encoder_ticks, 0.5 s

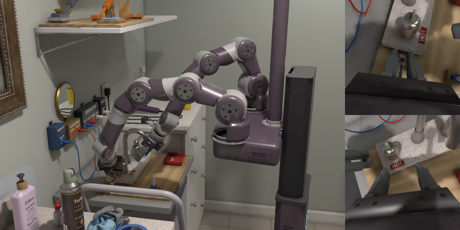R joints -38 20 75 58 -95 24 -51, 489 26 127, 61 -5 -79, -6 -100 2, 62. L joints 10 68 16 68 64 46 41, 559 133 75, 16 -63 -76, -97 -25 0, 24. Torso joints 823. Base. Camera -241 1446 782, 36 -89 -29, -93 -38 -1
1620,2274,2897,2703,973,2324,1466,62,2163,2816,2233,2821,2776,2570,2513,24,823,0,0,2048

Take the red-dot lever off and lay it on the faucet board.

1645,2456,2720,2636,1048,2322,1353,62,2166,2884,2248,2768,2841,2554,2468,46,823,0,0,2048
